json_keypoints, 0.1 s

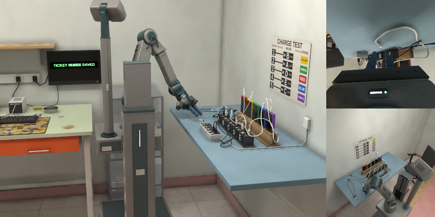R 35 -380 41, -69 -47 -55, 56 -83 0, 24. Base. Camera -2159 248 670, 95 -18 -25, -19 -98 0
{"arm": {"points": [117.6, -323.1, 107.1, 22.5, -361.7, 41.3, 47.1, -397.8, 41.4]}, "base": [0.0, 0.0, 0.000]}

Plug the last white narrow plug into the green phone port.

{"arm": {"points": [111.8, -327.3, 84.5, 14.8, -369.3, 23.7, 40.0, -405.0, 23.9]}}
